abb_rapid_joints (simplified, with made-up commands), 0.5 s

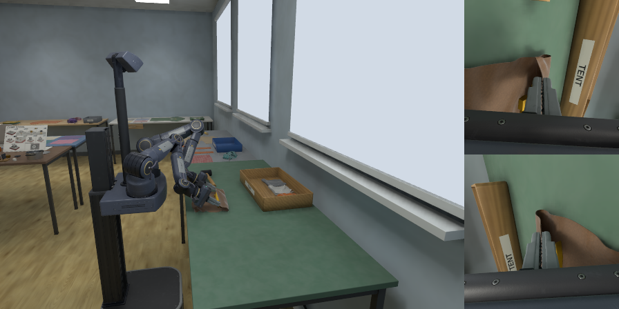R joints -58 100 -56 135 7 -68 -29, 456 -166 40, 85 1 -52, -52 -1 -85, 2. L joints -1 71 17 128 -156 84 59, 462 72 41, 85 1 -52, 52 1 85, 2. Torso joints 595. Base. Camera 260 -1587 688, 19 95 -25, 98 -19 0
T_ROB_R: MoveAbsJ [-58.3,100.1,-55.7,135.3,6.6,-68.2,-29.4], v10, fine, tool0;
T_ROB_R: g_MoveTo 1.6;
T_ROB_L: MoveAbsJ [-1.3,71.2,17.0,128.5,-155.6,84.4,59.0], v10, fine, tool0;
T_ROB_L: g_MoveTo 1.5;
Set_torso [594.7];
Set_base [0.0,0.0,0.0];

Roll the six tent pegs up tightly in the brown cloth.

T_ROB_R: MoveAbsJ [-58.6,99.7,-55.3,136.5,5.9,-68.4,-29.3], v20, fine, tool0;
T_ROB_R: g_MoveTo 0.4;
T_ROB_L: MoveAbsJ [-1.3,71.2,17.2,129.4,-155.0,84.4,59.1], v20, fine, tool0;
T_ROB_L: g_MoveTo 0.0;
